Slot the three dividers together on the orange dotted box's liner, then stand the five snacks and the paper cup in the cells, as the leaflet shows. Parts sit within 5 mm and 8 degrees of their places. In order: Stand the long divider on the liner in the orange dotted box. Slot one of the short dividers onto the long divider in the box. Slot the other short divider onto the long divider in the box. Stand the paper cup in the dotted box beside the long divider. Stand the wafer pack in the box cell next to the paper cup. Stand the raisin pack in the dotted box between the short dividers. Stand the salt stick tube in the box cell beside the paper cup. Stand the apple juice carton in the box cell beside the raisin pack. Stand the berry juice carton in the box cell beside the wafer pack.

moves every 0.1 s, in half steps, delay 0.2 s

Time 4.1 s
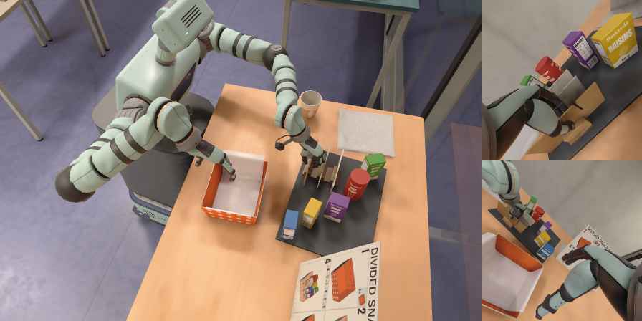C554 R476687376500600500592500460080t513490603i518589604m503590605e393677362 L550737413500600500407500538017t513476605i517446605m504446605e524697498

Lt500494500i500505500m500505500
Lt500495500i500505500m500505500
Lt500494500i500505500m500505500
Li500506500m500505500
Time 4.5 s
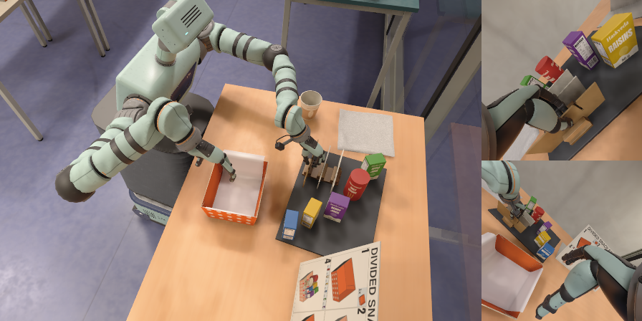C554 R476687376500600500592500460080t513490603i518589604m503590605e393677362 L550737413500600500407500538006t513469605i517450605m504451605e524697498

Lt500497499i500502500m500501500
Lt500494497i500502498m500501498
hold
Lm500501499
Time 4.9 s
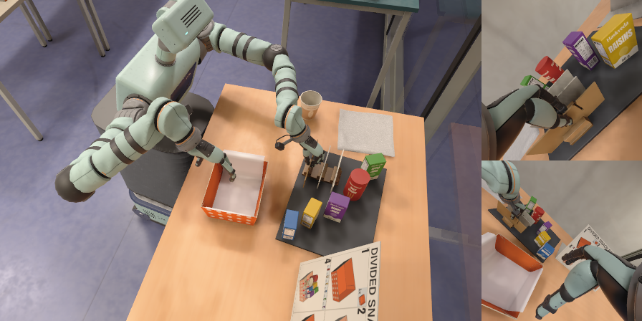C554 R476687376500600500592500460080t513490603i518589604m503590605e393677362 L550737413500600500407500538000t513467606i518455606m503455606e524697498

L497494503
L497478503t500496499i500503499
L499462504
L495442512500498500500
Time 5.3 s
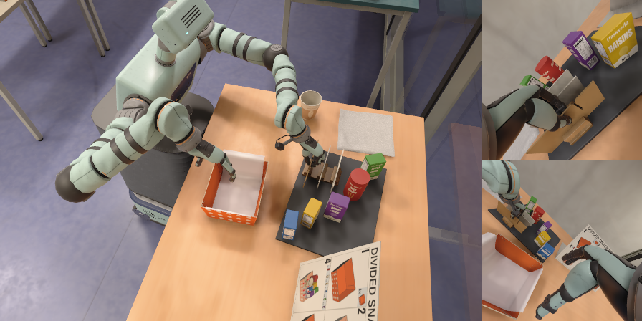C554 R476687376500600500592500460080t513490603i518589604m503590605e393677362 L550737413500600500407500538000t513466604i518453605m503453605e524697498

L492430525500494500500
L482440548500484500500
L474456573500474500500
L468466586500470500500
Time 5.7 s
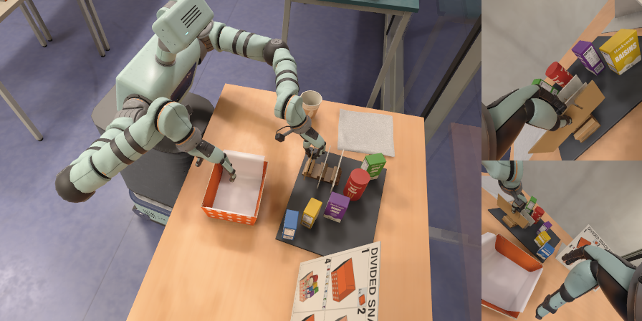C554 R476687376500600500592500460080t513490603i518589604m503590605e393677362 L550726416500600500407500536000t513466605i518454605m503453605e524691500

L465472592502470501500
L466474590502470501500
L465474589502468501500
L465474592503468503500
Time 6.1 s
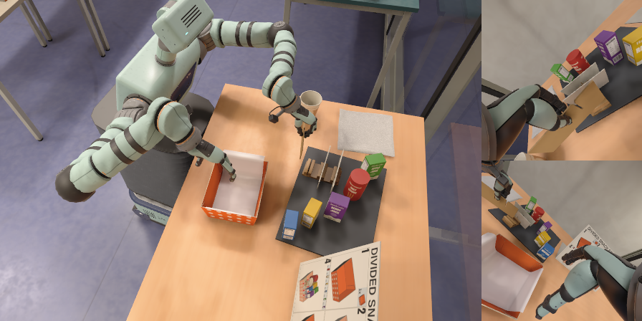C554 R476687376500600500592500460080t513490603i518589604m503590605e393677362 L543719433501600499401501516000t513466605i518454605m503453605e528682512

L465474592503468503500
L469474584503470503500
L471478576503472503500
L477482560502478501500e475448531
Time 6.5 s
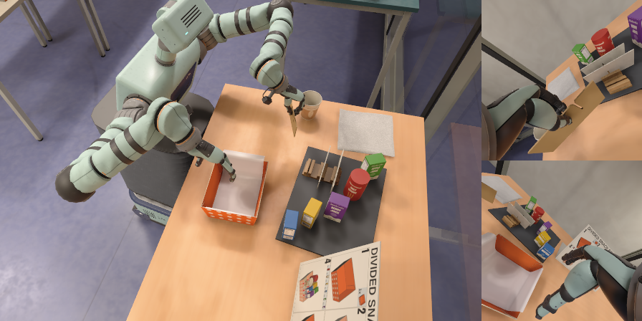C554 R476687376500600500592500460080t513490603i518589604m503590605e393677362 L536714452501600499400501493000t513466605i518454605m503453605e527668524

L484486542502486501500e476456521
L492492522502492501500e485476508
hold
hold
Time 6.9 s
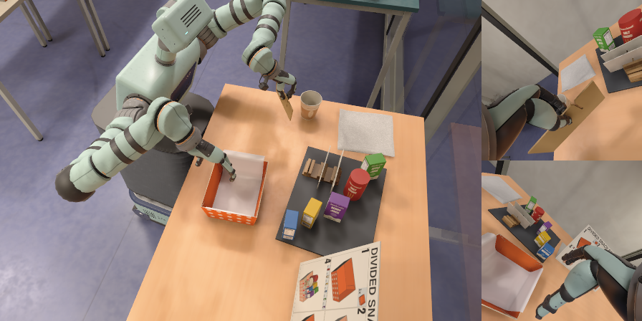C554 R476687376500600500592500460080t513490603i518589604m503590605e393677362 L531710465501600499403500477000t513466605i518454605m503453605e522656533

L500496503502500501500t501496499m500503499
hold
hold
L497498503 B500500499
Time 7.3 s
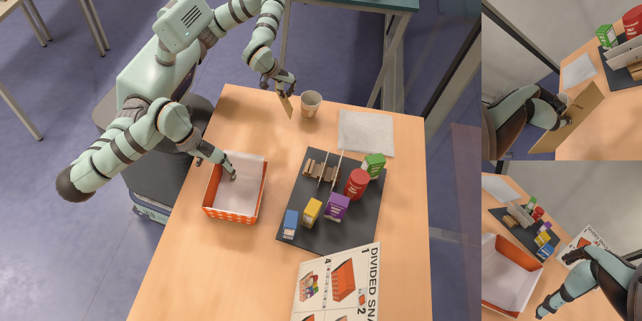C554 R477687376500600500592500460080t513490603i518589604m503590605e393677362 L531710465500600500403500476000t513466605i518454605m503453605e521655533

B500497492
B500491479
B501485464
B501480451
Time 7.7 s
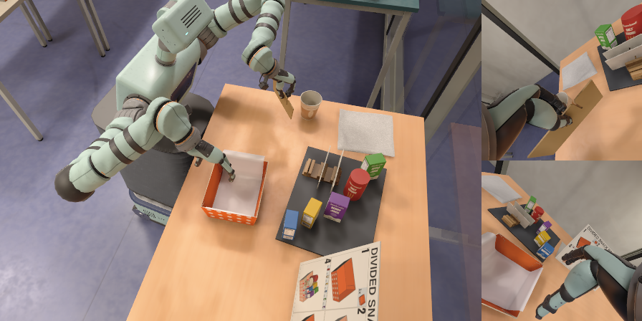C554 R475687375500600500591500459080t513490603i518589604m503590605e391677361 L530710464500600500403500477000t513466605i518454605m503454605e521655531

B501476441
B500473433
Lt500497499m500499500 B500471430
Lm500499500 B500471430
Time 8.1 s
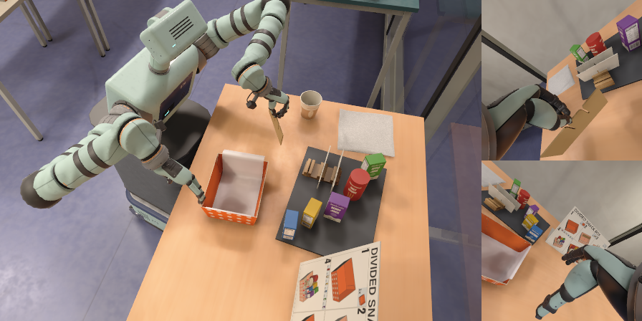C554 R454687358500600500585500447080t513490603i518589604m503590605e369677357 L521710439500600500400500491000t513465604i518455605m503456605e521655507

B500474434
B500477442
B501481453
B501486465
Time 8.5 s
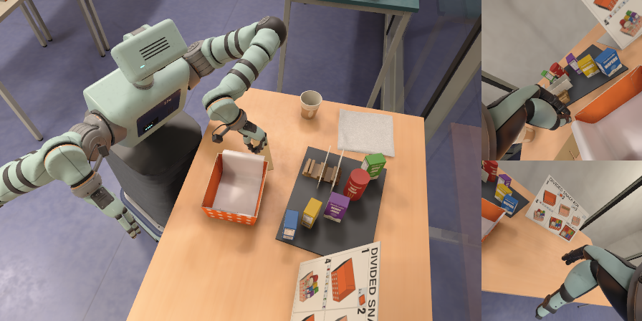C554 R418688340500600500572500430080t513490603i518589604m503590605e335677357 L500710404500600500401500512000t513464604i518455605m503455605e515655471

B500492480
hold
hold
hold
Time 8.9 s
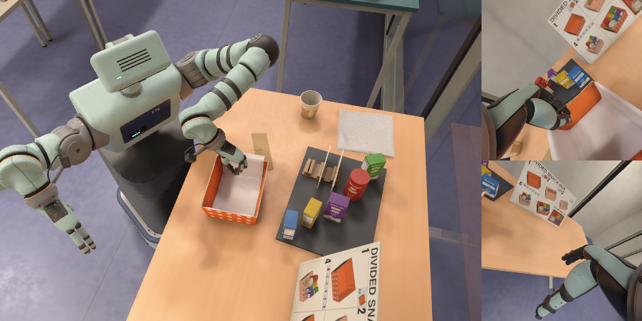C554 R398688334500600500564500423080t513490603i518589604m503590605e318677360 L488710389500600500403500523000t513464604i518455605m503455605e510655454

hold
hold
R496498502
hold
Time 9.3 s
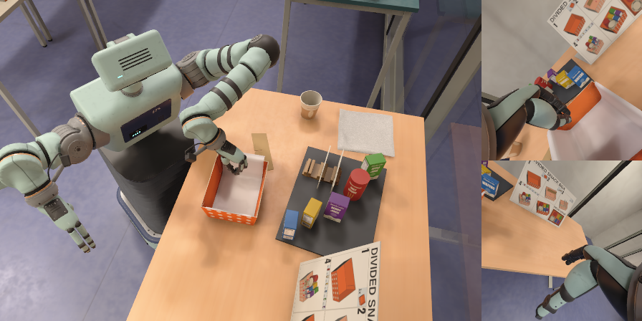C554 R399687334500600500564500423080t513490603i518589604m503590605e318677360 L488710389500600500403500523000t513464604i518455605m503455605e510655454

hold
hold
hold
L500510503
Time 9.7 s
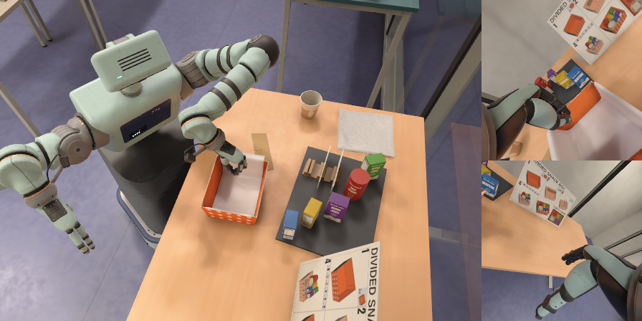C554 R399687334500600500564500423080t513490603i518589604m503590605e318677360 L488710389500600500403500523000t513464604i518455605m503455605e510655454

L500526503
L500540503
L500546503
L502542501
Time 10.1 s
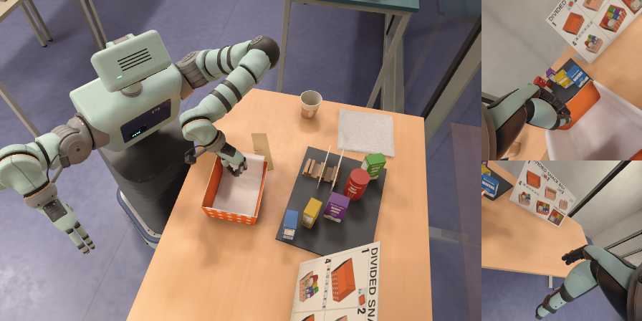C554 R399687334500600500564500423080t513490603i518589604m503590605e318677360 L488713389500600500403500523000t513464604i518455605m503455605e510656453

L500536503
L499524504
L500512503
L500504503
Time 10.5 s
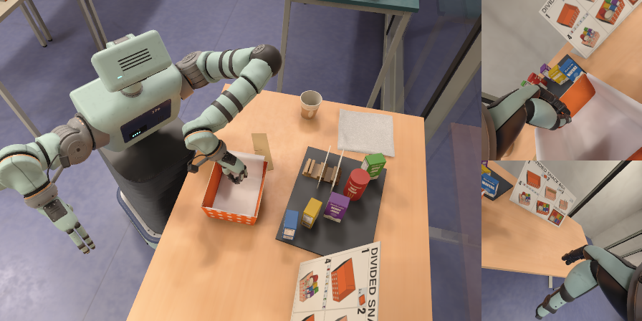C554 R399687334500600500564500423080t513490603i518589604m503590605e318677360 L488723389500600500403500523000t513464604i518455605m503455605e512661450

hold
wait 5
Lt500499500i500499501m500501500
Lt499509502i500488503m500505495
Lt500522503i499474503m501512479
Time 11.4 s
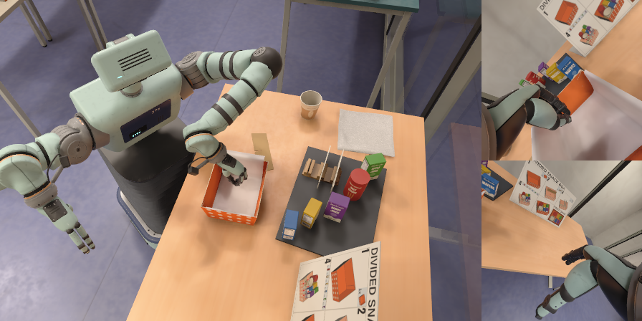C554 R399687334500600500564500423080t513490603i518589604m503590605e318677360 L488725389500600500403500523000t513464604i518455605m503455605e512662449

Lt500537501i497468501m502509466
Lt501534499i496470497m501502467
Lt500525497i496480496
L500498503t500515497m500498493
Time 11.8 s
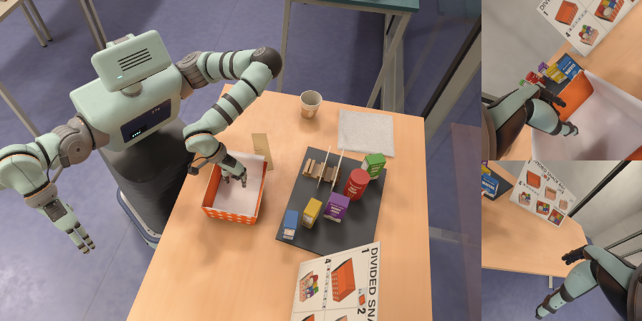C554 R399687334500600500564500423080t513490603i518589604m503590605e318677360 L488725389500600500403500523031t513490607i516426608m505467576e512662449

Lm500499497
hold
hold
hold
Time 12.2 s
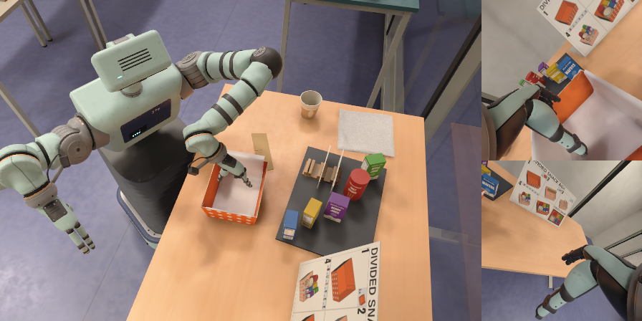C554 R399687334500600500564500423080t513490603i518589604m503590605e318677360 L488725389500600500403500523059t513510604i513413604m505464563e512662449

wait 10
L512492511500496500500t500492501i500504501
L525486520500494500500t500491499i500510496e513502519
L537480530500490500500t500492498i500509495e521500534
L549474538500486500500t500493495i500502497e521496545
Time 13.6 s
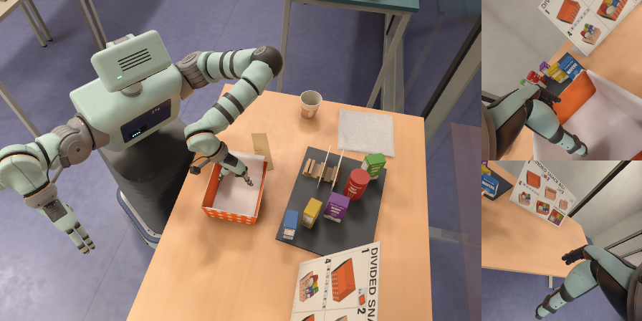C554 R399687334500600500564500423080t513490603i518589604m503590605e318677360 L490725390500600500402500521054t513506604i513416605m505464563e512662450

L554472539498486499500t500495497i500500499e519494548
L551474536500486500500t500489500i500510500m500500498e519496548
L540478530501488498500t500499499i500503498m501500500e512498535
L527486521501492498500t500493498i500506500m500500499
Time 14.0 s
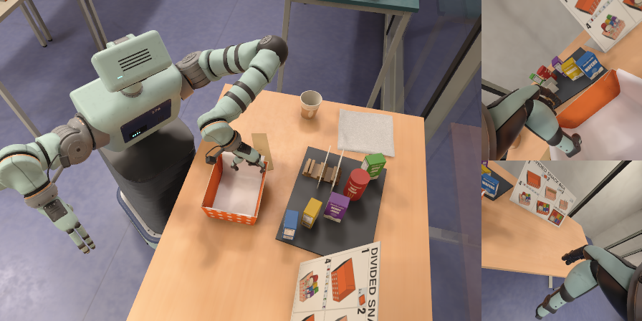C554 R399687334500600500564500423080t513490603i518589604m503590605e318677360 L500720398500600499401500511041t513497600i513423602m505464563e517660460

L514492512t501488497i501511500m500500497
Lt500502500i500498500m500500501
L500496503t500500501i500501499m500500499
Lt500496500i500505498m500500498
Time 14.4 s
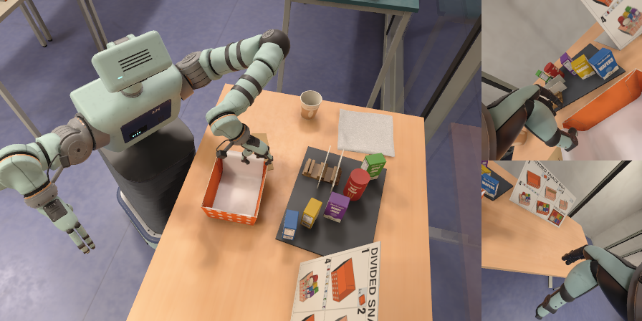C554 R399687334500600500564500423080t513490603i518589604m503590605e318678360 L505717401500600500400500507025t513487599i514434602m505463560e519660467

Lt500491499i500509498
Lm500500497
L499498502t500507498i500493497m500500504
Lt500506492i500493492m500500504
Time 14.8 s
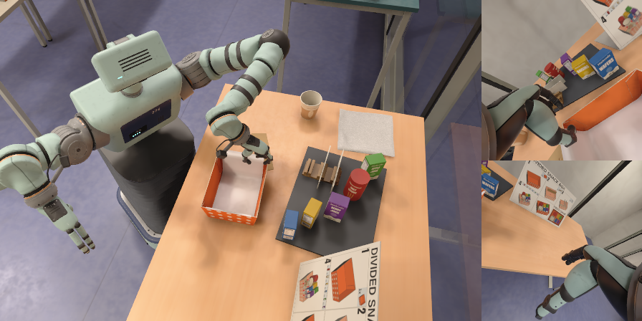C554 R399687334500600500564500423080t513490603i518589604m503590605e318678360 L505717401500600500400500507022t513485599i513437600m505463559e519660467

Lt500511497i499489497
L500498503t498510502i499490503
Lt499508504
Lt498504502
